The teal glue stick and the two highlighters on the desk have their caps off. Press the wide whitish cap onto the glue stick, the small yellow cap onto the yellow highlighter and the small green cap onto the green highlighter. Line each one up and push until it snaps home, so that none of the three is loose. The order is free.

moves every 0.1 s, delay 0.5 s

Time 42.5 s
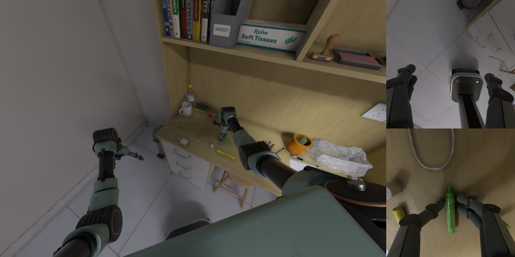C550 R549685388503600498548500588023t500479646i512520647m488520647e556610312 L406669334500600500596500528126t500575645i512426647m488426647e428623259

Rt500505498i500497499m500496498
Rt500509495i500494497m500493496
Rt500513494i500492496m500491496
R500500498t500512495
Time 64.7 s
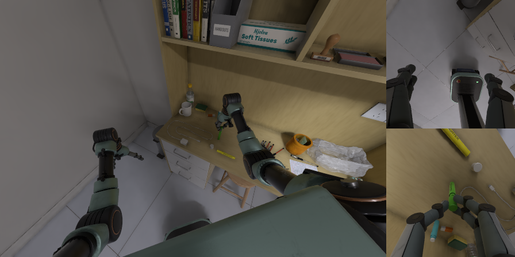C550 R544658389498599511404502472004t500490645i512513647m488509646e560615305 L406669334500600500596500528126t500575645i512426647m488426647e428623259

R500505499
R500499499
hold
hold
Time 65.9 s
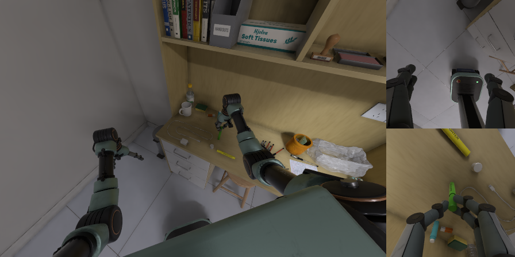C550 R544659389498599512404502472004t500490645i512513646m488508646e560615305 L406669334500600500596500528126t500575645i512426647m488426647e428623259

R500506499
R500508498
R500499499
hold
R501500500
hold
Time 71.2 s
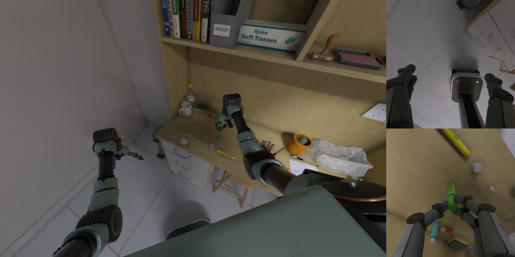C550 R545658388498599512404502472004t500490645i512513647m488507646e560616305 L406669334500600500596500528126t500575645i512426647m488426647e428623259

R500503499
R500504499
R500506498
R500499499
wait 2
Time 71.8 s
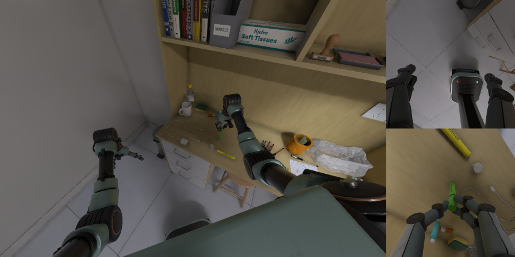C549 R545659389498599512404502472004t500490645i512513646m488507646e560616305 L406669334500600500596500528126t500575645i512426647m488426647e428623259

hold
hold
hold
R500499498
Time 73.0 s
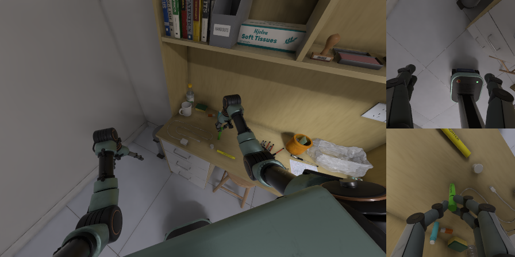C550 R545660388498599512404502472003t500489645i512513646m488507646e560616304 L406669334500600500596500528126t500575645i512426647m488426647e428623259

Rt500499500i500499500m500499500
Rt500498500i500502500m500502500
Rt500498500i500503500m500503500
Rt500497500i500504500m500505500
Rt500497500i500504500
Rm500505501
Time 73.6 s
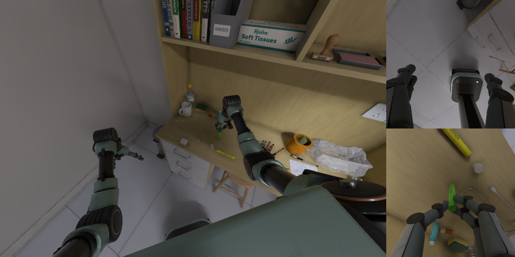C549 R545660389498599512404502472005t500489646i512513647m488507646e560616304 L406669334500600500596500528126t500575645i512426647m488426647e428623259

Ri500502500
R499501499t500492500i500508500m500512501
R499505499499500499500t500487500i500512500m500515500
R499512498497500499500t500488500i500508500m500513500
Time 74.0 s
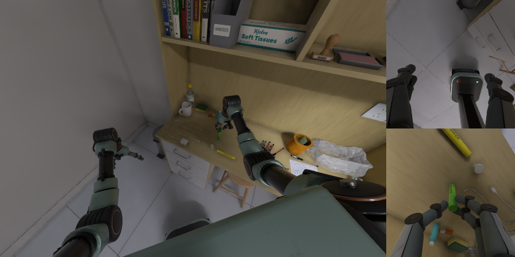C550 R545661388498599512404502472011t500485646i512517646m488510646e560616304 L406669334500600500596500528126t500575645i512426647m488426647e428623259

R499520498496500499500
R499526499495500500500
R499527499494500500500
R499525499495500499500
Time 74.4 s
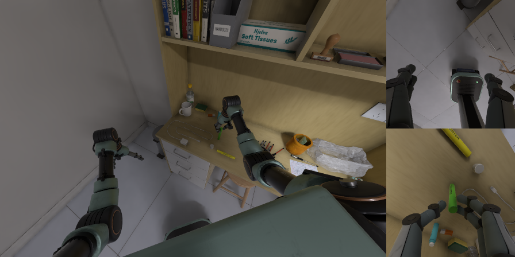C550 R544662388499599511404502472027t500478646i512524647m488520647e560616304 L406669334500600500596500528126t500575645i512426647m488426647e428623259

R498520499497500499500
R498513498
R500505498
hold
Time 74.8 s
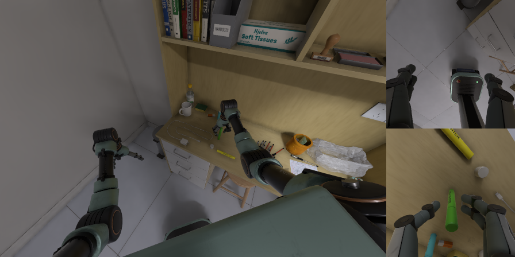C550 R544673388499600503404500472039t500471646i512528647m488528647e557614307 L406669334500600500596500528126t500575645i512426647m488426647e428623259

hold
hold
hold
hold
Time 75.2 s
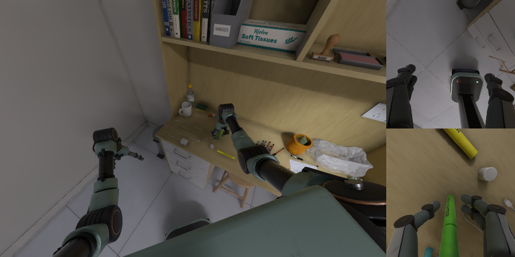C550 R544679388500600500404500472040t500471646i512528647m488528647e555612309 L406669334500600500596500528126t500575645i512426647m488426647e429623259

hold
R500500499
R500503499
R500504498
R500504497
R500504496
R500505496
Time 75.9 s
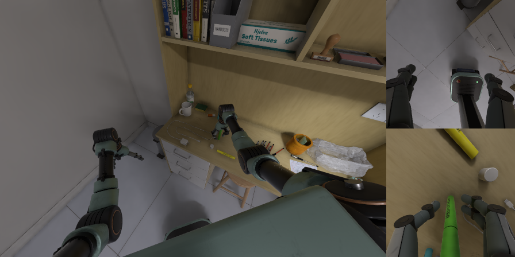C550 R544679388500600500404500472040t500471646i512528647m488528647e555612309 L406669334500600500596500528126t500575645i512426647m488426647e428623259

R500507496
R501509495
R501511494
R501513493
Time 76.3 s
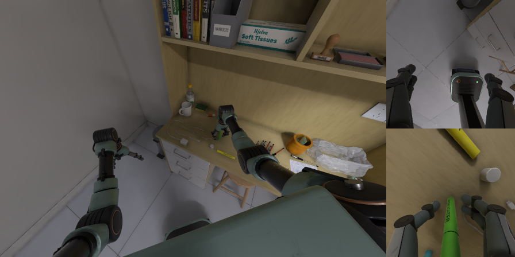C550 R544681388500600500404500472040t500471646i512528647m488528647e555613309 L406669334500600500596500528126t500575645i512426647m488426647e429623259

R501515493
R502517493
R502519492
R502521491
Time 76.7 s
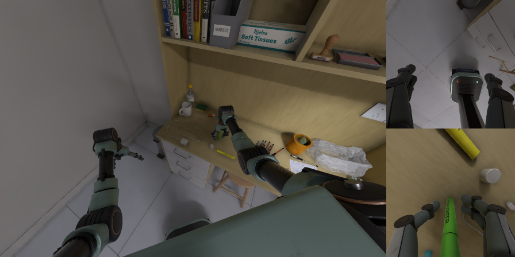C549 R544681388500600501404501472040t500471646i512528647m488528647e555613309 L407669335500600500596500528126t500575645i512426647m488426647e429623260

R503523490
R503525490
R502502502499500500500
R502502502498500500500
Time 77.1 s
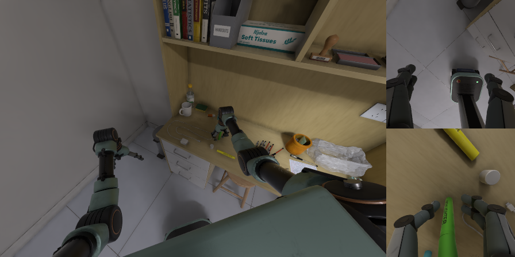C549 R544682388500600502404501472040t500471646i512528647m488528647e555613309 L407669335500600500596500528126t500575645i512426647m488426647e429623260

R502503503
hold
hold
hold
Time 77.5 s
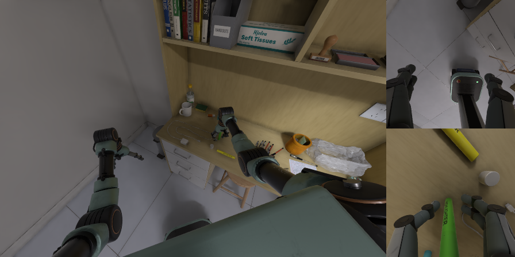C549 R544682388500600503404501472040t500471646i512528647m488528647e556614309 L407669336500600500596500528126t500575645i512426647m488426647e429624261

hold
hold
hold
L500500499
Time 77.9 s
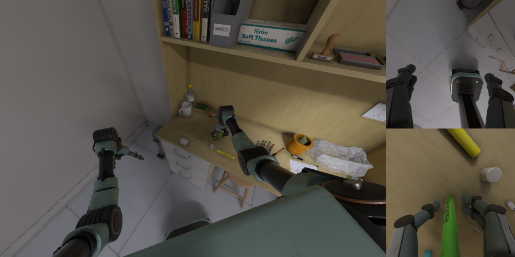C549 R544681387500600501404500472040t500471646i512528647m488528647e555613308 L406669334500600500596500528126t500575645i512426647m488426647e428623259

R500501498499500500500
R501492499
R501482500499500500500
R500472501
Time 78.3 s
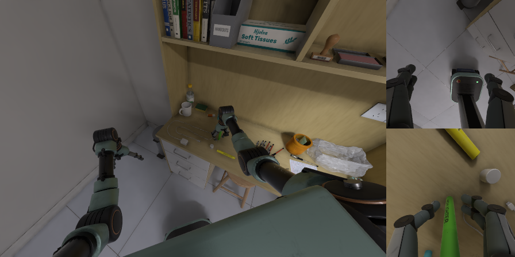C549 R544681387500600501404500472040t500471646i512528647m488528647e555613308 L406669334500600500596500528126t500575645i512426647m488426647e429623259

R499465500
R500455498
R501448498499500501500
R502455499498502509500
R505471498496504517500
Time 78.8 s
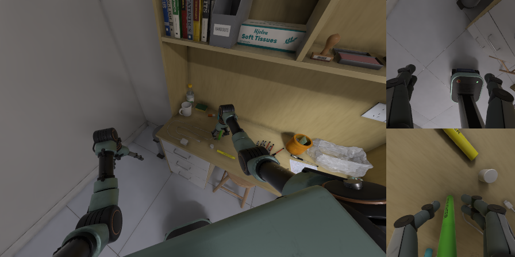C550 R544676387500600500404500472040t500471646i512528647m488528647e556613308 L406669334500600500596500528126t500575645i512426647m488426647e428623258

R509482495494507523500
R511487493492509525500
R513491491490512526500
R513494490489515526500 L500499499
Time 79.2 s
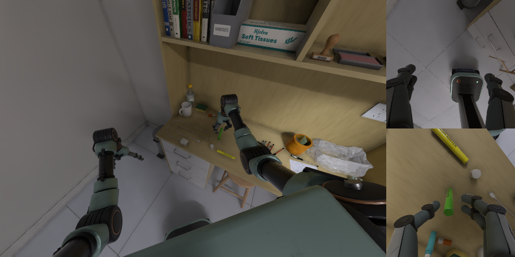C550 R544657387498600500404498472040t500471646i512528647m488528647e560611310 L406669334500600500596500528126t500575645i512426647m488426647e429623259

R515496488487518526500
R515499487485519527500
R515501487483521526500
R514504488482523525500
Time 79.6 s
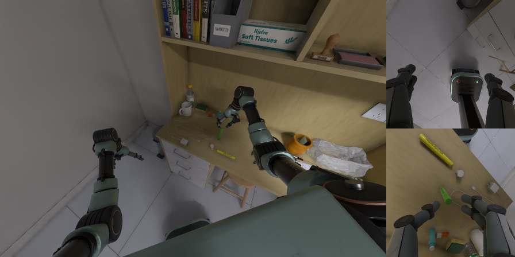C550 R547650385461592492409460488040t500471646i512528647m488528647e574607310 L406669334500600500596500528126t500575645i512426647m488426647e428623258

R513507489480524525500
R511510489478526525500
R506512492476526525500
R503515494474528525500
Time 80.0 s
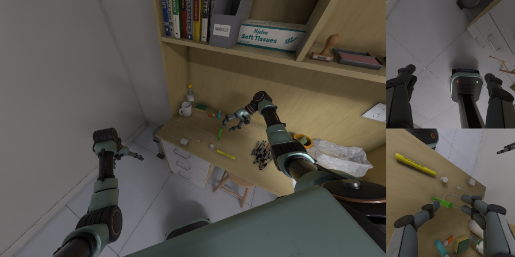C550 R552649381430571490429433518040t500471646i512528647m488528647e587605306 L406669334500600500596500528126t500575645i512426647m488426647e428623259

R498517498474528525500
R494519501474528524500t500505500i500496500m500496500
R488521507474528524500t500506500i500495500m500495500
R483522510474527524500i500495500m500495500
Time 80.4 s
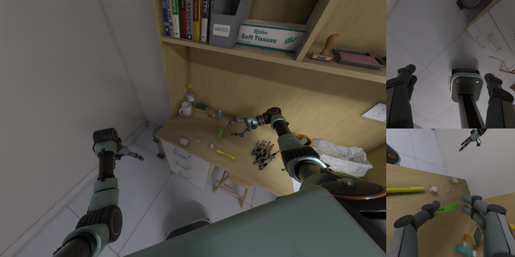C550 R557652377408540503469426560040t500471646i512528647m488528647e592607300 L406669334500600500596500528126t500575645i512426647m488426647e428623259

R479522513477525522500t500502500i500499500m500499500
R479518514482521517500t500505498i500497499m500497499
R482511512489513511500t500501500i500498500m500498500
R486504509495506505500t500504499i500497499
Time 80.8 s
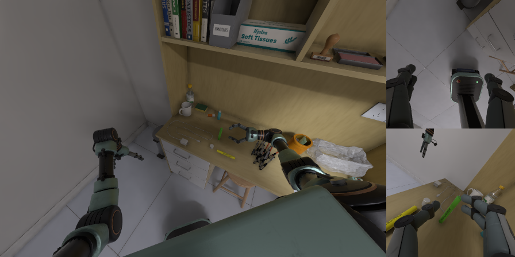C550 R556660378406512532523455586036t500473646i512526647m488526647e589615292 L406669334500600500596500528126t500575645i512426647m488426647e428623259

R492500505t500506498i500496499m500496499
Rt500499500i500500501m500499500
Rt500497501i500501501
Rm500501501
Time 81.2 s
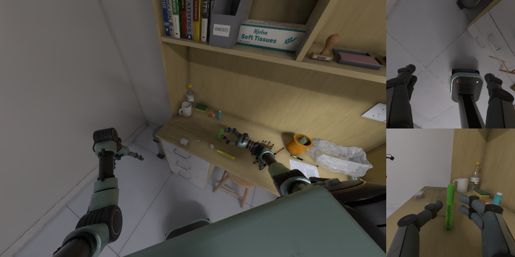C549 R548669385420501560560494580027t500478645i512522646m488523646e582622287 L406669334500600500596500528126t500575645i512426647m488426647e428623259

R500499499
hold
R500499498
R500498497t500502500i500497500m500497500
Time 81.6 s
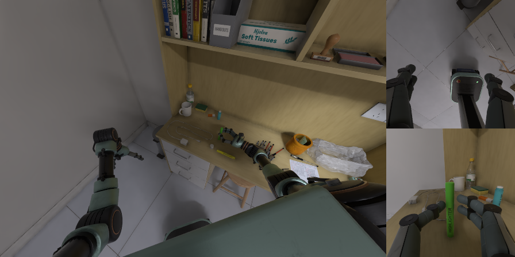C550 R546669387422500562562498578024t500480645i512521647m488520646e580622287 L406669334500600500596500528126t500575645i512426647m488426647e428623259

R501498497t500505500i500495500m500495500
Ri500495500m500495500
Rt500505500i500495500m500495500
Rt500505500i500495500m500495500
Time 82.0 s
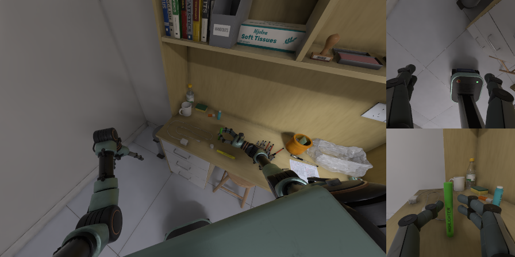C550 R546669387422500562562497578026t500478645i512521647m488521647e580622287 L406669334500600500596500528126t500575645i512426647m488426647e428623259

Rt500505500i500495500m500495500
Rt500499500i500498500m500494500
Rt500503499i500497499m500497499
Rt500508496i500495497m500495497
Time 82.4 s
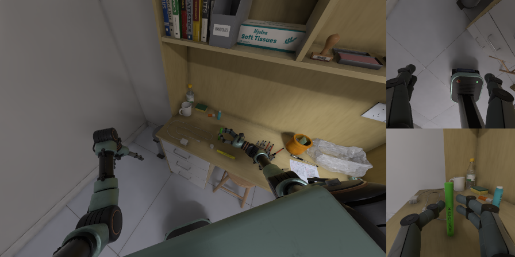C549 R546669386422500562562497578017t500482645i512517647m488517647e580622287 L406669334500600500596500528126t500575645i512426647m488426647e428623259

Rt500513495i500492497m500494497
Rm500494497
Rm500493497
Rt500510496i500492497
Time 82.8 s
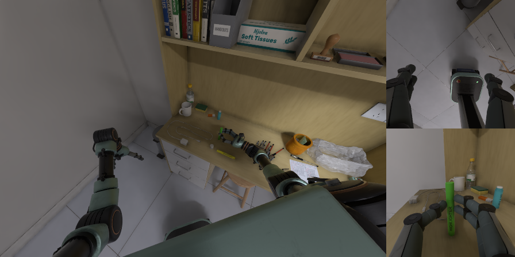C550 R546669386422500562562497578013t500484646i512514647m488513647e581622287 L406669334500600500596500528126t500575645i512426647m488426647e428623259

hold
hold
R500492499
R500485500499499499500
